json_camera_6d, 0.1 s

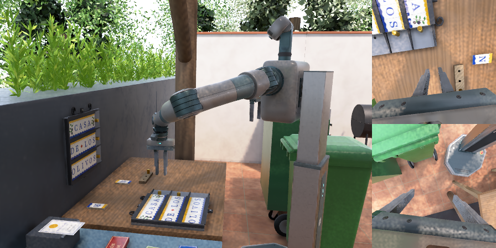R 478 -38 2078, -2 98 18, -56 14 -82, 128. L -121 236 1470, -1 98 18, -99 -3 14, 28. Base. Camera 1367, 1 -98 -18
{"right": {"position": [0.478, -0.038, 2.078], "rotation": [0.829, 0.115, -0.548, -0.560, 0.139, -0.817], "gripper": 0.128}, "left": {"position": [-0.121, 0.236, 1.470], "rotation": [-0.147, 0.181, -0.972, -0.989, -0.032, 0.144], "gripper": 0.028}, "base": [0.000, 0.000, 0.000]}

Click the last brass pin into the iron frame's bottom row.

{"right": {"position": [0.478, -0.038, 2.078], "rotation": [0.829, 0.115, -0.548, -0.560, 0.139, -0.817], "gripper": 0.128}, "left": {"position": [-0.152, 0.225, 1.524], "rotation": [-0.148, 0.181, -0.972, -0.989, -0.036, 0.144], "gripper": 0.028}, "base": [0.000, 0.000, 0.000]}
